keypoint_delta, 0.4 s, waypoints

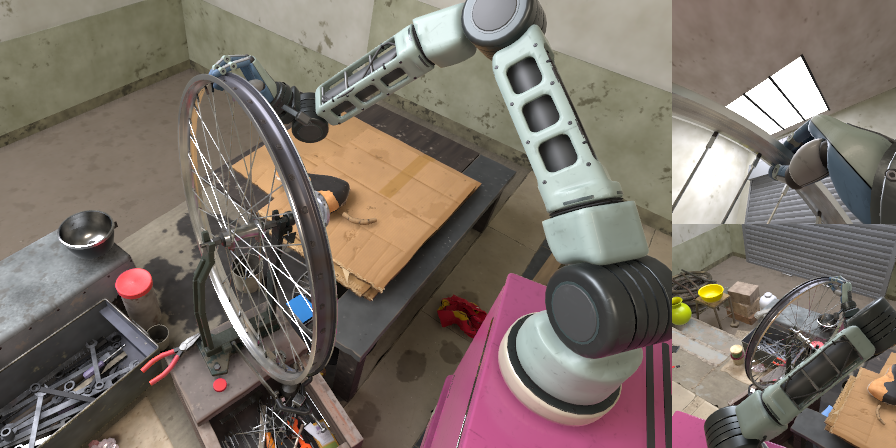R -174 447 788, -84 -7 -54, -17 -91 39, 4, tips 13 29 104, 18 46 106, 4 45 105, -11 44 102, -23 48 92. Camera 1340, 6 71 70, 100 -9 0

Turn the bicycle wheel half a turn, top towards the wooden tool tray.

R552475424498497506506502493t501515494i499491497m500495498r500498499l500499500
